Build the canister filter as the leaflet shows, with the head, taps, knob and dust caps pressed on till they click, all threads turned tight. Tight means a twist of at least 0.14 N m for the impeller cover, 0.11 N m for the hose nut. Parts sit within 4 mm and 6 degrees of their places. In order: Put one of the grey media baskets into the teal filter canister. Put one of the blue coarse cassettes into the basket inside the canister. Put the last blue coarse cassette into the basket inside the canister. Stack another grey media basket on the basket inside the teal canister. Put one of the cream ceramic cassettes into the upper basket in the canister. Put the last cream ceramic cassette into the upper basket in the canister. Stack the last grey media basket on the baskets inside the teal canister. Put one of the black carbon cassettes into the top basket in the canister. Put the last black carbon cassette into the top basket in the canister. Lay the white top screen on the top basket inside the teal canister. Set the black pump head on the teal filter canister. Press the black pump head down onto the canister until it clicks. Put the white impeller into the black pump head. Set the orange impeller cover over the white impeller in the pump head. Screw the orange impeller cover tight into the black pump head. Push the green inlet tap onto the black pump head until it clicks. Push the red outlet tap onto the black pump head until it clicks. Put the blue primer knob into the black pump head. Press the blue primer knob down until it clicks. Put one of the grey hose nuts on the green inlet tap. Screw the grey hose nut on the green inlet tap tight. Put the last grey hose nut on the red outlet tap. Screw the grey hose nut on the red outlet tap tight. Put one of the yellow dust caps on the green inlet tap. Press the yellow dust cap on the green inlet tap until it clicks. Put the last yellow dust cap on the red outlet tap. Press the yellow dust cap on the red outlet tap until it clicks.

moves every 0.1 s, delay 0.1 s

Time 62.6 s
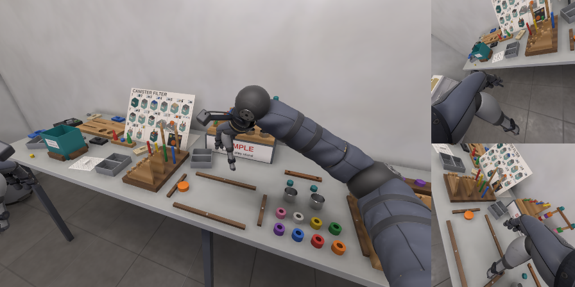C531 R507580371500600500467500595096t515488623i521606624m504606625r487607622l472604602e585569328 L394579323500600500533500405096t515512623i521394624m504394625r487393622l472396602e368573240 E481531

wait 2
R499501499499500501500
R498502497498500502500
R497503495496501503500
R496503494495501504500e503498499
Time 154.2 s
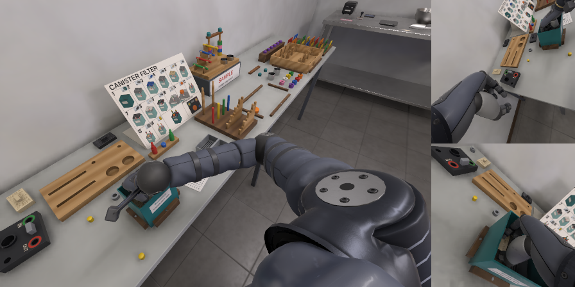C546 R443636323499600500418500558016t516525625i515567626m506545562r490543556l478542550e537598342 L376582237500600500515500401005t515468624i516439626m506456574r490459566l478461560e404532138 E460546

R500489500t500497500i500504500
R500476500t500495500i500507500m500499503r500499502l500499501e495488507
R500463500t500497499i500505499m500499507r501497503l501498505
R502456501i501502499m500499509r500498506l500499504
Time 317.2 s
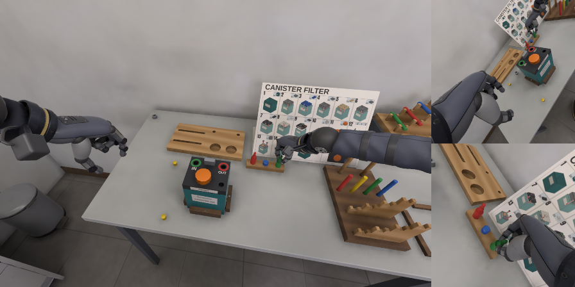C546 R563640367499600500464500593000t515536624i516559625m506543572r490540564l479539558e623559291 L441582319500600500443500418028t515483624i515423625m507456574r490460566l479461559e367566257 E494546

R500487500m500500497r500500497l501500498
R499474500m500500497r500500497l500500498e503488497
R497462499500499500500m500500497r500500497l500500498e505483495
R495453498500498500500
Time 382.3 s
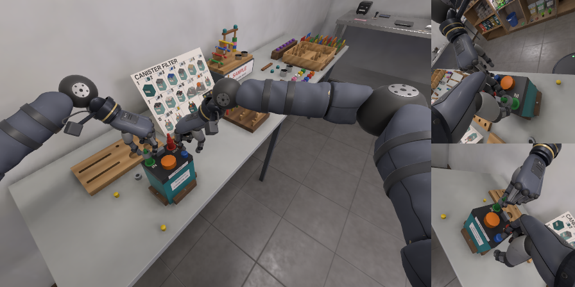C546 R481608351500600499402500518017t515524624i515570625m507543574r490540566l478539560e579551322 L448606346499600499403499475016t514475625i515431626m507455563r490458556l478458551e380573280 E494546

L500499499501451500500t501502500m500500506l501502505e482492478
L501500500500452499500m500500506r500501507l501503506
L501500501500452499500m500500506r500501505l500501503e497501495
L501500501500451500500r500501505l500500502
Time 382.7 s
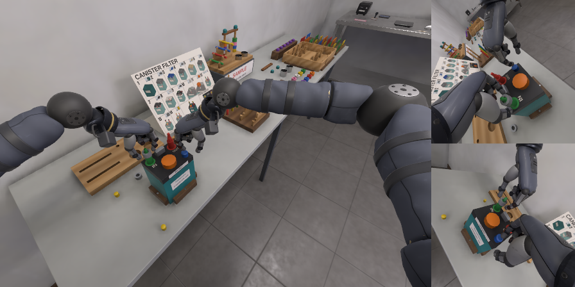C546 R481608352500600499402500518017t515524624i515570625m507543574r490540566l478539560e579551322 L448606346499600500444499417019t514477625i515429626m507456570r490459563l478460557e375572274 E494546

L500499500500450500500m500501503r500500502l500500502
L499499500500449500500m499500502r500500502
L500500501500447500500
L500500501500453501500
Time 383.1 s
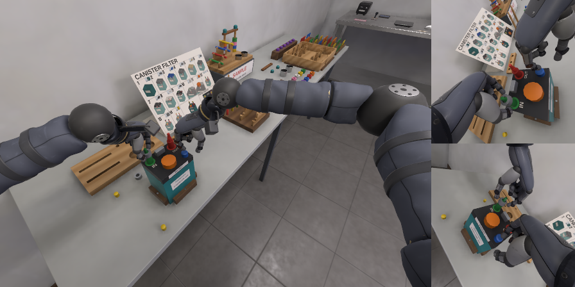C546 R481608352500600500402500518017t515524624i515570625m507543574r490540566l478539560e579551322 L448605346501600500517500401019t514477625i515429626m506457574r490460566l478460559e383575282 E494546

L500500501500464501500m500500501l501501501
L500500500499477501500
L500500499499490501500
hold
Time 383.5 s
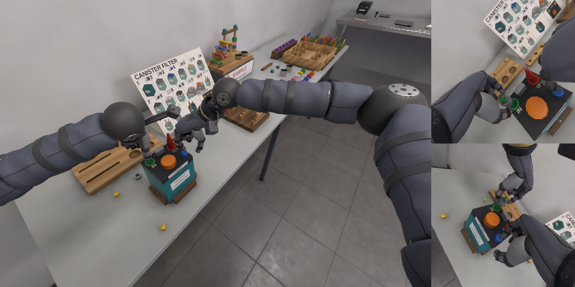C546 R481608351500600499402500518017t515524624i515570625m507543574r490540566l478539560e579551322 L448605346500600500551500414019t514477625i515429626m506457574r490460566l479461560e390577289 E494546

hold
hold
hold
hold
L500501500
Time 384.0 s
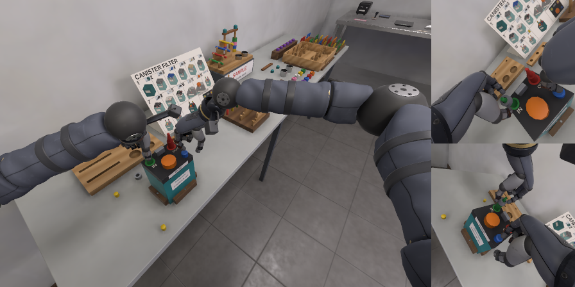C546 R481608351500600499402500518017t515524624i515570625m507543574r490540566l478539560e579551322 L448605346500600500551500414019t514477625i515429626m506457574r490460566l479461560e390577290 E494546

hold
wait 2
Lt501494500i500506500
hold
Li500506500
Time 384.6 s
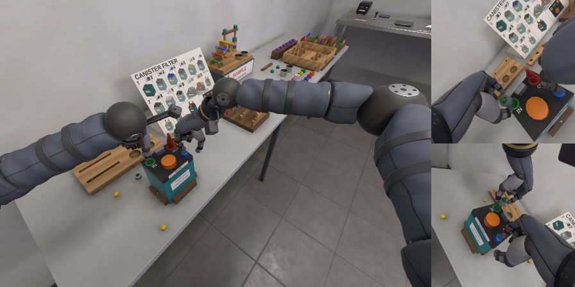C546 R481608352500600499402500518017t515524624i515570625m507543574r490540566l478539560e579551322 L448606346500600500551500414015t515474625i515431626m506457574r490460566l479461560e390577290 E494546

Lt500500499i500506500
Lt500499499i500502499
Lt500494498i501506498m500500499r500500499l500500499
Lt501488498i502510497m500500497r500500497l500500498
Lt501485497i502513497l501500497
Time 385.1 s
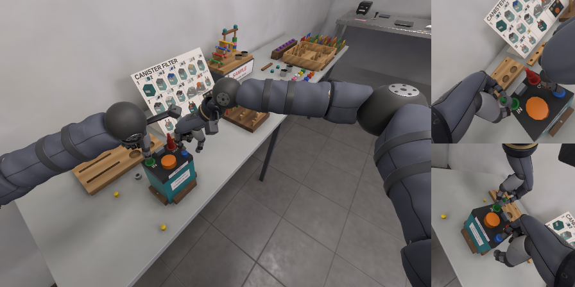C546 R481608351500600499402500518017t515524624i515570625m507543574r490540566l478539560e579551322 L448606346500600500551500414012t515473624i515436625m506457574r490460566l479461559e390577289 E494546

L501499500500505500500m500500497r500500497
L500499500500515500500m500500497r500500497l501499497
L500500500500528500500t501488497i501513496m500500497r500500497
L500500500500541499500m500500497r500500497l500500498e473491473
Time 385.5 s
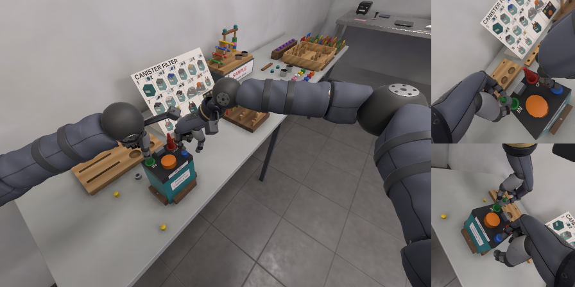C546 R481608351500600499402500518017t515524624i515570625m507543574r490540566l478539560e579551322 L448606346500600500537500407010t515472624i515436626m506456570r490460562l480461556e386576285 E494546

L500500499500549499500i502512496m500500497r500500497l500500498
L500500499500551499500
L500500500500550499500m500500497r500499497l500499498
L500500500500548499500
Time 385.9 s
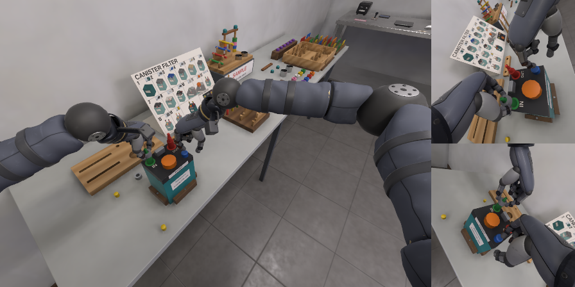C546 R481608352500600499402500518017t515524624i515570625m507543574r490540566l478539560e579551322 L448606346499600499466499406010t515471624i515436625m506456567r491460559l479460553e377573275 E494546

L500500500500547499500m500500497
L500500500500547500500m500499498r499499499l500499499
L500500500500547500500
L501500500500549500500
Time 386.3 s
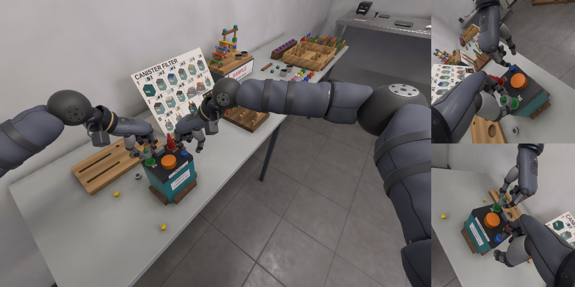C546 R481608352500600500402500518017t515524624i515570625m507543574r490540566l478539560e579551322 L448606346499600499413499451010t515471624i515436625m506456564r490459557l479459552e378573277 E494546

L501499500500548499500m500499499r500499499l500499499
L500499500501539499500
L500499499501527500500e514496517
L501499499500514501500
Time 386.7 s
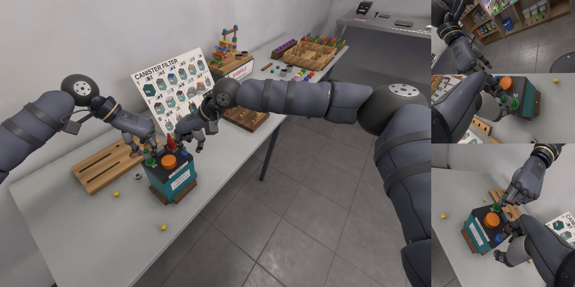C546 R481608351500600499402500518017t515524624i515570625m507543574r490540566l478539560e579551322 L448606345500600500401500511011t516472624i516436625m506455563r490458556l478458551e386573286 E494546

hold
L500499500500501500500
hold
hold
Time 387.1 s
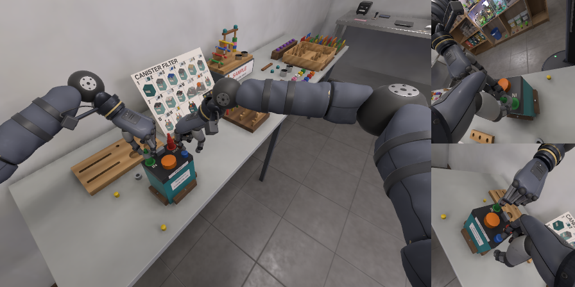C546 R481608351500600499402500518017t515524624i515570625m507543574r490540566l478539560e579551322 L448606346500600500402500519011t516472624i516436625m506455562r490458556l478458551e387573288 E494546

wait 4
Lt500491498i501509498r500499500
L500498500500499500500t500497499i500503499r500499500
L500498500500493500500t500501500i500499500r500501500
L501499500500485500500t500502500i500498500r500501500
L500500499500468500500t500503500i500497500
L500500499500453500500t500504500i500495500m500500501
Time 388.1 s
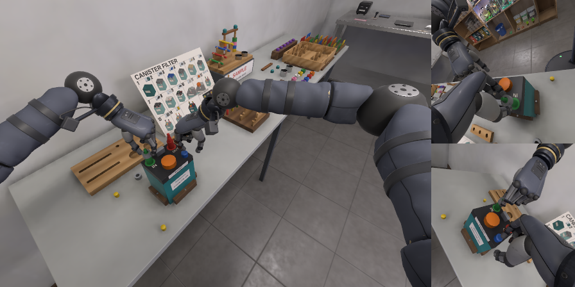C546 R481608351500600499402500518017t515524624i515570625m507543574r490540566l478539560e579551322 L448606346500600500400500501014t516474625i515434626m506455562r490458556l478458551e383573283 E494546

L499500499500449500500m500501505r500502503l500501501
L500500499500451500500m500501506r500501506l501502505
L501500500500453500500m500500506r500501505l500502504
L501500501500454500500m500500506r500500503l501502506
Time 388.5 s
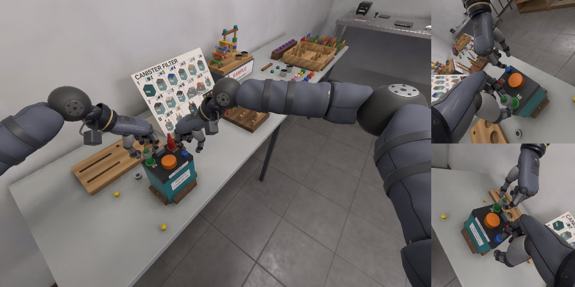C546 R481608352500600500402500518017t515524624i515570625m507543574r490540566l478539560e579551322 L448606346499600500425499433019t516477625i515430625m506456567r490460560l479460554e376572274 E494546

L500500501500453500500m500500502r500500502l500501504
L500499500501450500500t499500500m500500502r500500502l500500504
L500500500501447500500m500500502r500500502l500500502
L500500501500446500500r500500502
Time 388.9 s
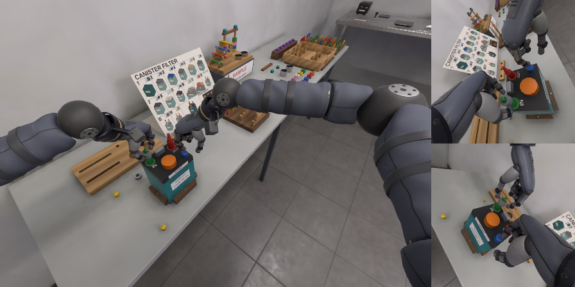C546 R481608352500600499402500518017t515524624i515570625m507543574r490540566l478539560e579551322 L448606346500600500489500401020t515477625i515429626m506456571r490460563l478461559e380574279 E494546

L500499501500448500500r500500502
L500500501500459501500m500500501r500500502e528501529
L500500500499472501500m500501501e519492521
L499500499499486501500
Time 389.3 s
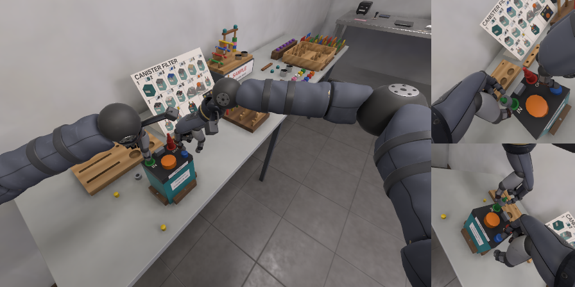C546 R481608351500600499402500518017t515524624i515570625m507543574r490540566l478539560e579551322 L448605346501600501553500415020t515477625i515429626m506456573r490460565l479461559e390574290 E494546

hold
hold
L500500500
hold
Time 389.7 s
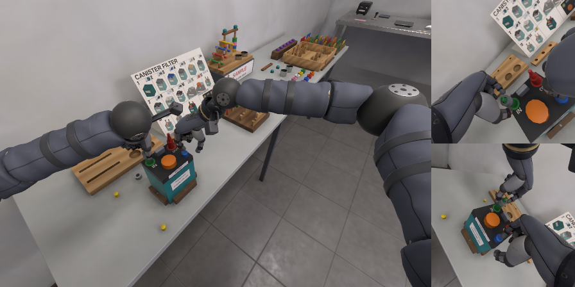C546 R481608352500600500402500518017t515524624i515570625m507543574r490540566l478539560e579551322 L448605346500600500559500420019t515477625i515429626m507457574r490460566l479461559e392574292 E494546

hold
hold
L500500500
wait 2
Lt500494500i499505500
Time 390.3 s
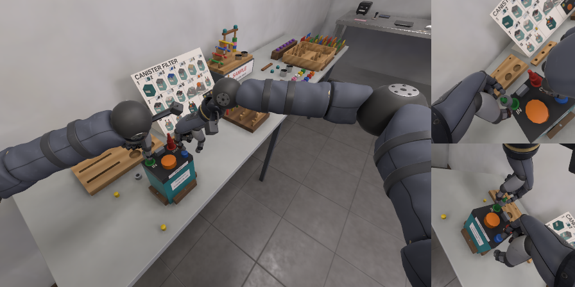C546 R481608352500600499402500518017t515524624i515570625m507543574r490540566l478539560e579551322 L448605346500600500559500419019t515477625i515429626m507457574r490460566l479461559e392574292 E494546

hold
Lt500494500i500506500
Lt500499500i501506500
Li501506500
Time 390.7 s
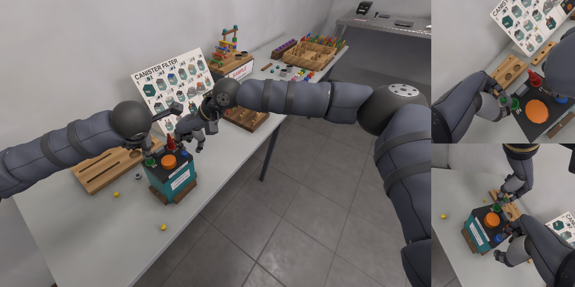C546 R481608352500600499402500518017t515524624i515570625m507543574r490540566l478539560e579551322 L448605346500600500559500419012t515473625i515435626m507457574r490460566l479461559e391574292 E494546

Lt500496499i500504499
Lt501490497i501508497m500500498r500500498l500500499
Lt502485496i502512496m500500497r500500497l501500497
L501500499500503500500t501485496i502512496m500500497
L500500500500512500500m500500497r500500497l501499497
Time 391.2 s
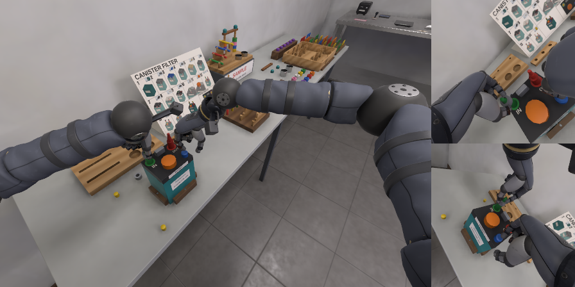C546 R481608352500600499402500518017t515524624i515570625m507543574r490540566l478539560e579551322 L448606346500600500559500419010t515472624i515436625m507457572r490460564l479461557e391574291 E494546

L500500500500524500500i502513496m500500497r500500497l501499497
L500500500500539499500m500500497
L500500500500549499500m500500497r500500497l500500498e468490467
L500500499500553500500
